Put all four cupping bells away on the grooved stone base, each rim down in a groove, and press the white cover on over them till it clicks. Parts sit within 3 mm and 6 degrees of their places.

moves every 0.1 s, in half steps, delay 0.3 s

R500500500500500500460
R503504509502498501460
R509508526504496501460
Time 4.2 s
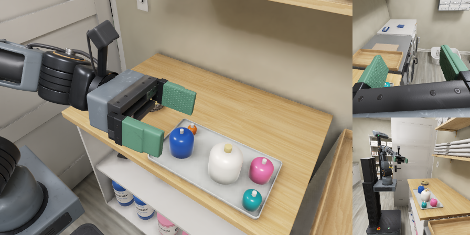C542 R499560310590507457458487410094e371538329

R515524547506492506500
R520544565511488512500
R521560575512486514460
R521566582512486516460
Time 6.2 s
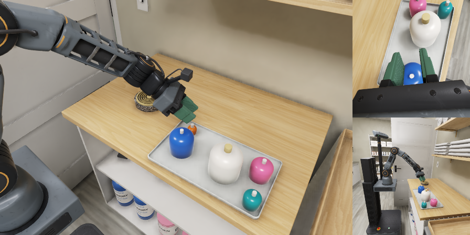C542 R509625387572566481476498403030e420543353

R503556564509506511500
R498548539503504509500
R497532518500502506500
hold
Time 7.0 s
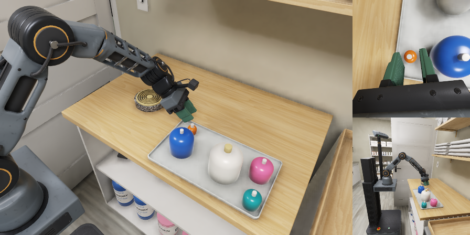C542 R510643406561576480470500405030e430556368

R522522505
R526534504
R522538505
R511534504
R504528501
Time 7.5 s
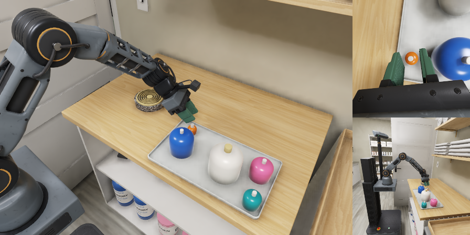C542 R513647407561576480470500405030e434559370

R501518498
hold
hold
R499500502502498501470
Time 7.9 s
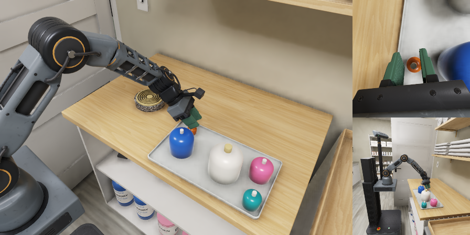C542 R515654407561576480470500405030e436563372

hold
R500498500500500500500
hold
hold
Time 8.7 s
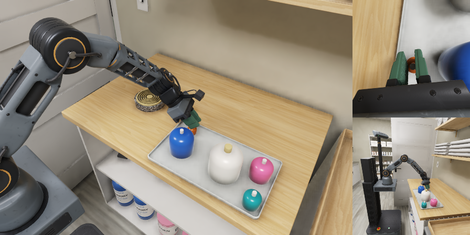C542 R515654407561577481470500405011e436563371

hold
R500482500
R497462503500498500500
R481450521500490500500
R462448541500480500500
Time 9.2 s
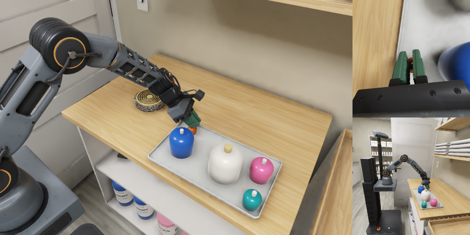C542 R515653407561577481470500405009e436562371

R449460557500472500500
R441474568500466500500
R439488569500464500500
R437492568499464502500
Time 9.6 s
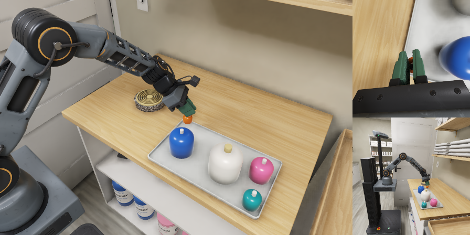C542 R508642415564576490484501401009e429556369

R437494568499464502500
R436494570500464500500
R436496570500464500500
R437500568502464501500
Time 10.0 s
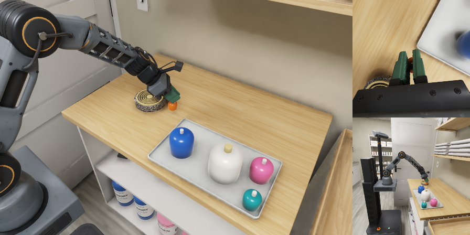C542 R494640431564577507511500401009e422553371

R437504566502466501500
R441504563500468500500
R452508552500474500500
R466510535501480503500
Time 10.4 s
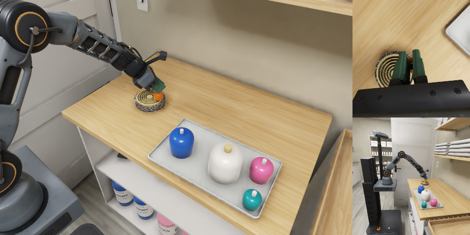C542 R480640446560576524537500407009e416552374

R484508518
R496502505500496500500
R500500500
hold
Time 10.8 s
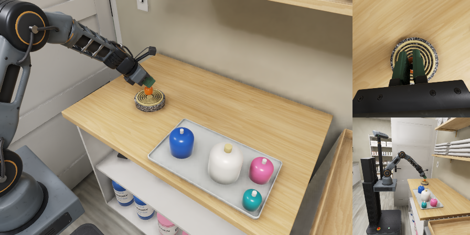C542 R472641454555577533550500414009e414554376

R500502500
R501512503
R505524504
R505524504
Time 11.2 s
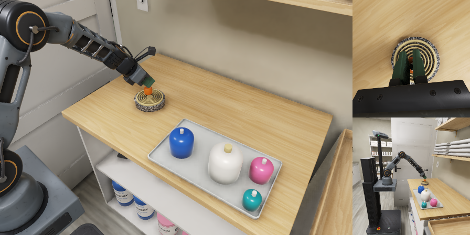C542 R472642454555577533551500414009e414554376

R503520503
R500516500
R500516500
R500510500
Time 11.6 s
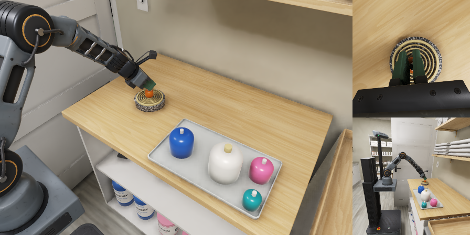C542 R473646455555577533551500414009e416556378

R500504500
hold
hold
R500502500500502500520
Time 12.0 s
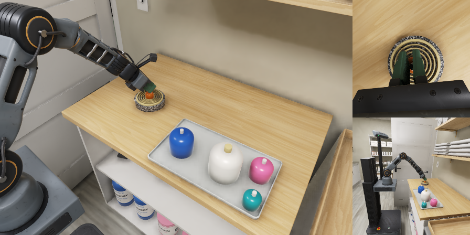C542 R473648455555576533551500414009e416557379

hold
hold
hold
R500498500
hold
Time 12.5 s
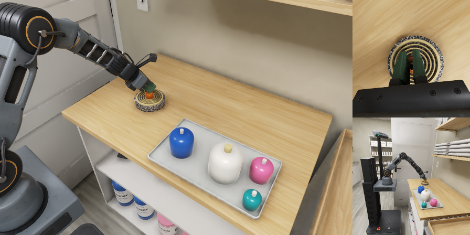C542 R473649455556576532550500414016e416557380

hold
hold
R503482497
R508464488500502500500
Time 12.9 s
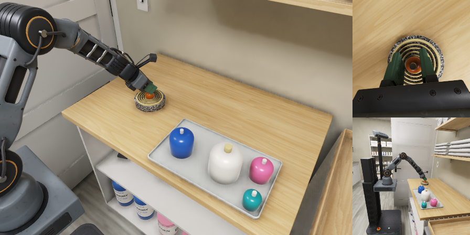C542 R472649455556576532550500414029e416557379

R525460462500508500500
R545466436500514500500
R556474421500518500500
R558478413500522500500
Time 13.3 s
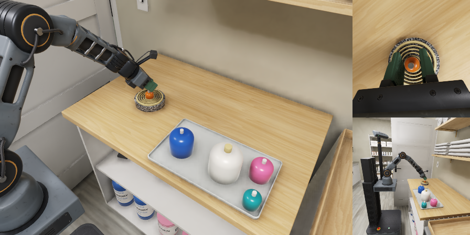C542 R475643451557576531548500412029e416554375

R559482411500522500500
R559484411500522500500
R559484411500522500500
R559484411498524499500
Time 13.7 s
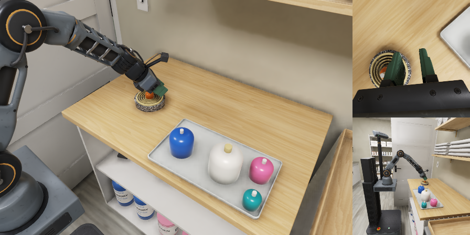C542 R488637433561576522534500406029e418549366

R559486411498524499500
R558486413500522500500
R559486411500524500500
R557486411498524499500
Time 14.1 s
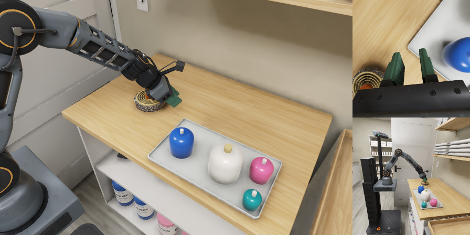C542 R501634413563576511517500402029e421546359

R559484411498524499500
R559484411500524500500
R559486411500522500500
R556486413500522500500
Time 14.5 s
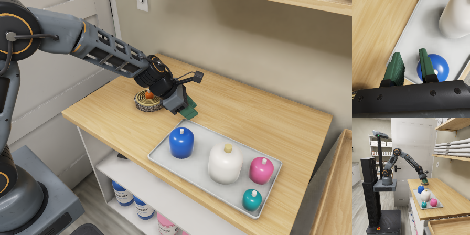C542 R514631393564577500500500400029e424545353

R556484413500522500500
R558484413498522499500
R559488411498522499500
R559492411500520500500
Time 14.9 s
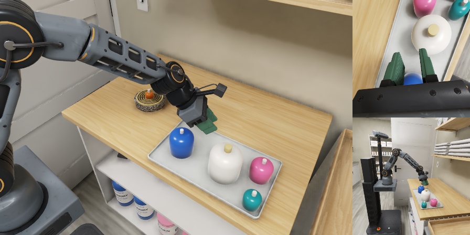C542 R527628374563577490483501401029e429546348

R557500411500520500500
R556512415498518499500
R551532424499516497500
R544548434501514498500
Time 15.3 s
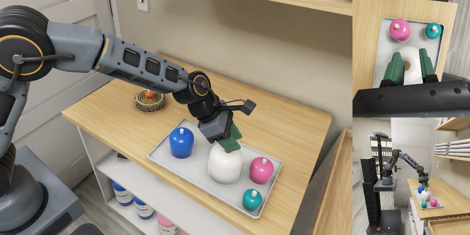C542 R540626354560577479467500405029e437550343

R529550454500510500500
R517542474500506500500
R507526492
hold
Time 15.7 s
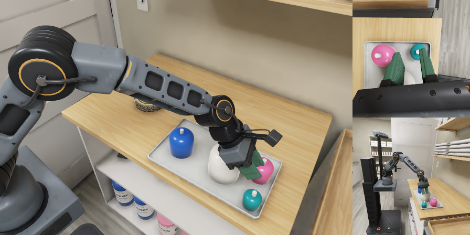C542 R549635340558577473458500409029e446557340

hold
hold
hold
R508514494
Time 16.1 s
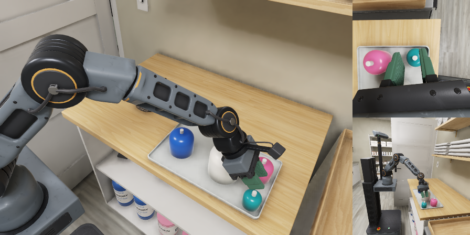C542 R550638338558577473457500410029e448559340

R516530488
R516542490
R508540494
R503532497
R501524498
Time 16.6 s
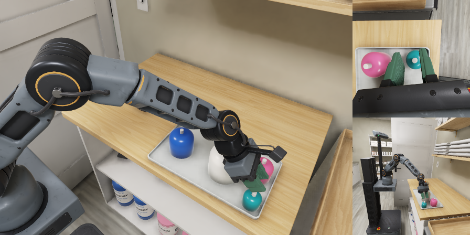C542 R552643337558577473457500410029e452563339

R500512500
hold
hold
R500500500498500499470
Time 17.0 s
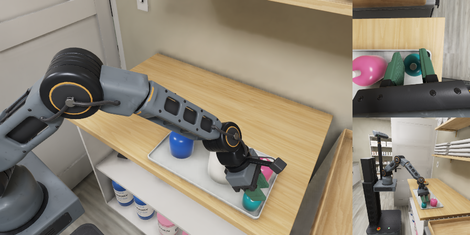C542 R553649336558577473457500410029e454565339

hold
hold
hold
hold
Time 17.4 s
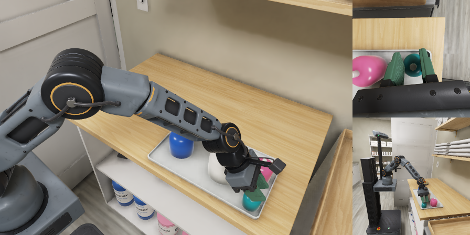C542 R553649336558576472457500410029e454565339

hold
hold
hold
hold
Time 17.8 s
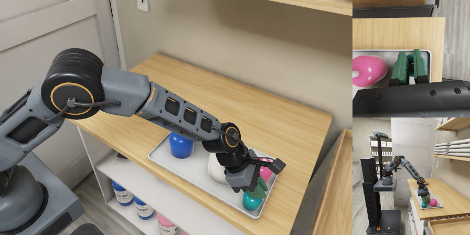C542 R553649336558576472457500410011e454565339

hold
R500480500
R499458502
R497432503
R493414508500498500500
R486404519500496500500
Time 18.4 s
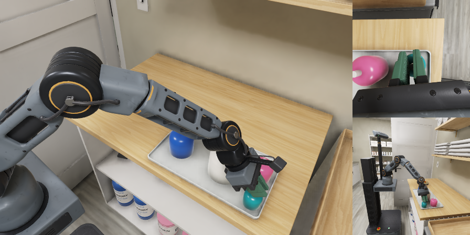C542 R553645336558576472457500410010e452563339

R475406532500494500500
R464418548500488500500
R453436563500484500500
R444458573500482500500
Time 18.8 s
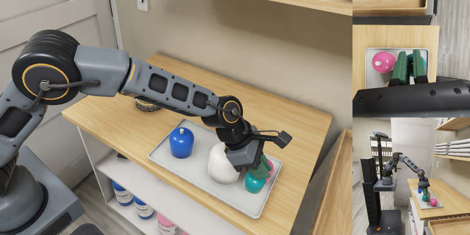C542 R550625341559576474459500409010e443554339

R440476580500482500500
R436492585501480503500
R436504585501478503500
R436508585500476500500
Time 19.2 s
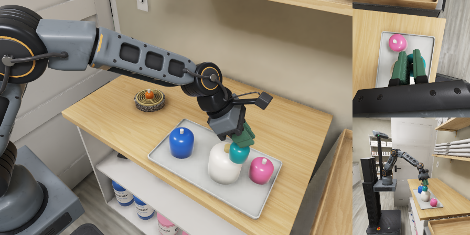C542 R538614356562576482472500404010e431546342

R433510586500476500500
R433510586500476500500
R435510587502474501500
R435512587501474503500
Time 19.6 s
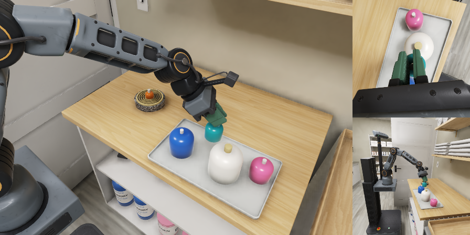C542 R523615375564576493489500401010e422542345

R433512586499474502500
R433510586500474500500
R434510584502474501500
R436510585502472501500
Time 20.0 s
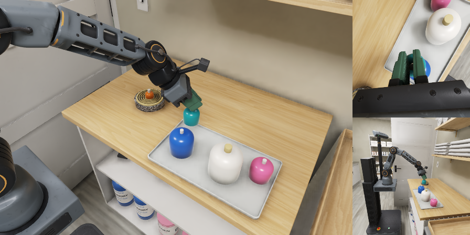C542 R509618394564576505508500400010e416540347

R435510587500472500500
R433512586500474500500
R434518584500474500500
R437524581502474501500
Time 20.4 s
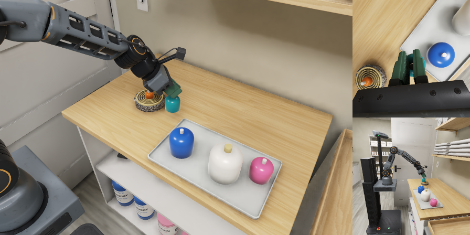C542 R494620412562576518528500404010e412540350

R441528574501476503500
R455528557499482502500
R469526539500488500500
R486516519
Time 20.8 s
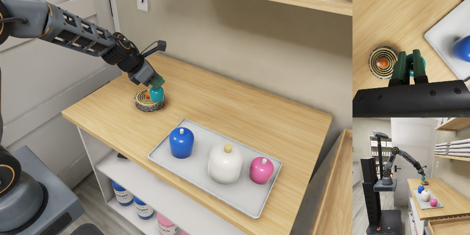C542 R480624430557576529546500411010e410541356

R496506505
hold
R500500500
hold
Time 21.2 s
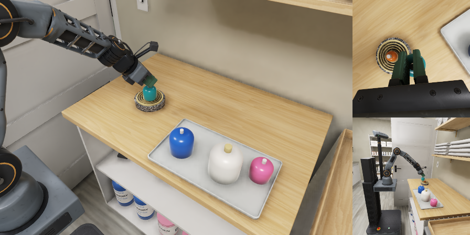C542 R476628435556576532550500414010e411543359

R499500502
R498502518500498500500
R495504536
R491508556
R487510567
R489514563
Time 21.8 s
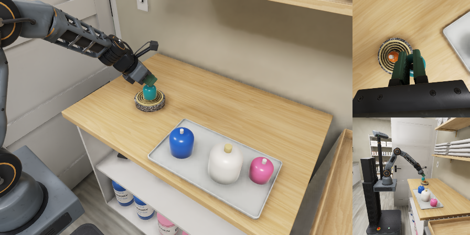C542 R475628439555576533551500414010e411544362

R493520550500502500500
R496532532
R497544518500498500500
R498542508
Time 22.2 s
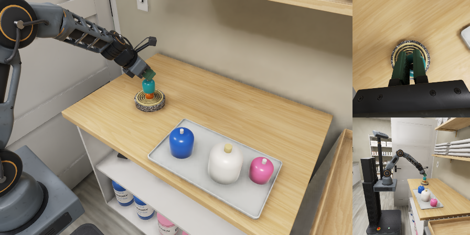C542 R473632453556577532550500414010e413550372

R499532502
R500518500
hold
hold
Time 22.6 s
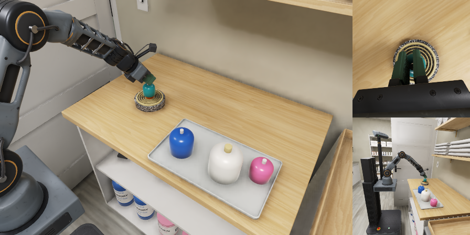C542 R473640455555577532551500414010e415554376

hold
R500506500
R500512500
R500514500
R500512500
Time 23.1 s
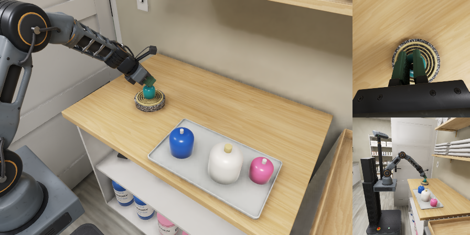C542 R473641455555577533551500414010e415554377

hold
hold
R500502500500500500519
hold
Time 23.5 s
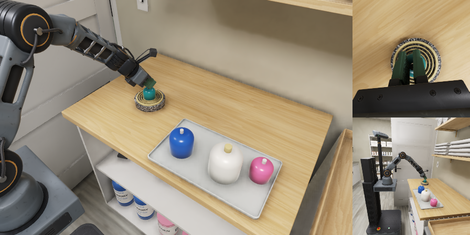C542 R473644455555577533551500414010e415555378

hold
hold
hold
hold
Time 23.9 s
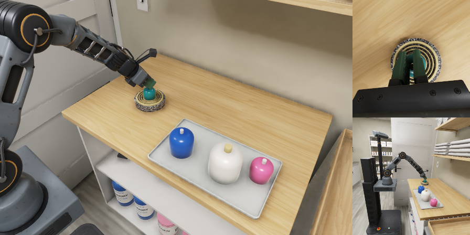C542 R473644455556576533551500414014e415555378

R500500500
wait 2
R504482495500502500500
R512464487500504500500
R537464461500508500500
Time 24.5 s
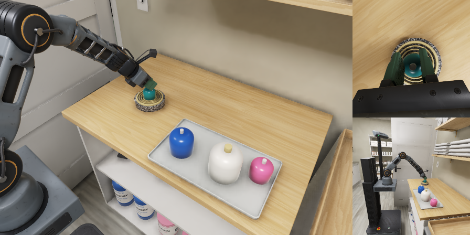C542 R473644455556576533551500414029e415555378

R561474437499514502500
R572482424499518502500
R575486421499518502500
R577490419499520502500
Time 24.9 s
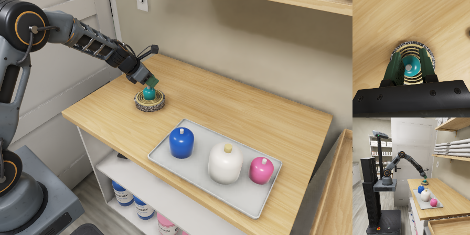C542 R478638449557577530547500412029e417552372

R578494417499520502500
R576496419497520501500
R576494419498520499500
R577494419500520500500
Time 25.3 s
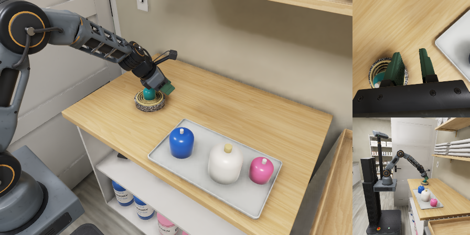C542 R495635432559578521533501406029e422550365

R577494419499518502500
R577496419499518502500
R575496421499518502500
R576494419499518502500
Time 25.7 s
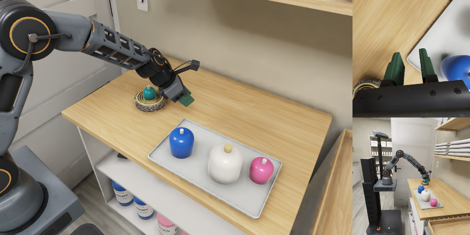C542 R512634414561578512519500402029e428550360

R576494419500518500500
R577494419500518500500
R577494421499516502500
R575496421499516502500
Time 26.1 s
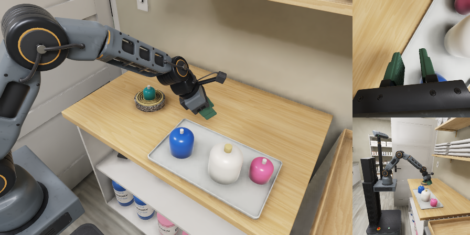C542 R529633396560580504506500400029e436553355

R576498419499516502500
R575500421500514500500
R571504426498512499500
R556510440498510499500
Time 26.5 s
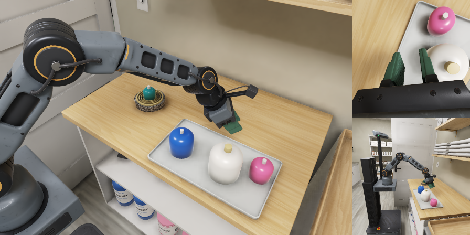C542 R546632378559581496493500400029e446559350

R538512459500508500500
R519506481
R506502494
hold
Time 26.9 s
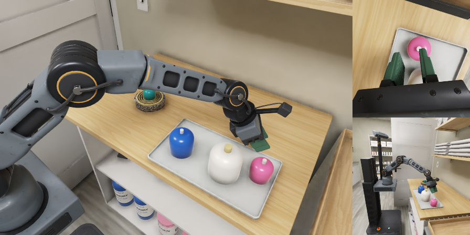C542 R560634363558581491485500401029e454567346

hold
R511514499
R518530497
R518540497
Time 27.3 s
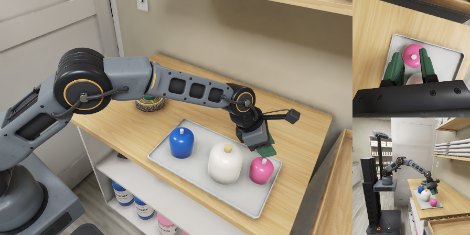C542 R562634361558581490483500401029e455568346

R511538499
R503532499
R501522498
R500510500
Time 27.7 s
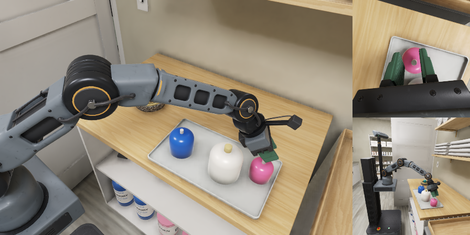C542 R565641361558581490484500401029e458574346

hold
hold
R500500500
R500500500500500500470
